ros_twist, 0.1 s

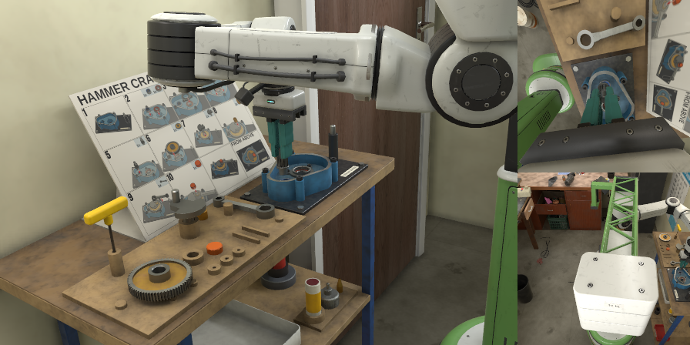R 178 -450 967, 0 1 -100, 11 -99 0, 12. Base. Camera 983 283 1376, -65 -65 -38, -68 73 -7

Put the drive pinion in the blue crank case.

twist: {linear: {x: -0.012, y: 0.001, z: -0.030}, angular: {x: 0.00, y: 0.00, z: 0.00}}
gripper: {position: 0.000}
cmd_vel: {linear: {x: 0.000, y: 0.000}, angular: {z: 0.00}}
